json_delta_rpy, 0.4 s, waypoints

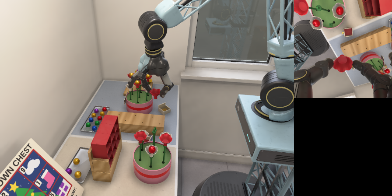R 558 52 324, -4 -18 -98, 91 -42 4, 44, tips 0 -34 176, 30 110 167, 0 33 178, -30 110 168. Base. Camera 473 820 786, 13 -83 -54, -99 -16 0

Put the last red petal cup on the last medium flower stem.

{"arm": {"position": {"x": -9.9, "y": 82.0, "z": -31.1}, "rotation": {"roll": 0.5, "pitch": 0.1, "yaw": -3.0}, "grip": 0.19, "thumb": {"thumb_x": 0.0, "thumb_y": 3.0, "thumb_z": -0.6}, "index": {"index_x": 0.0, "index_y": 0.1, "index_z": -0.1}, "middle": {"middle_x": 0.0, "middle_y": -5.1, "middle_z": -0.9}, "ring": {"ring_x": 0.0, "ring_y": -0.1, "ring_z": 0.1}}}
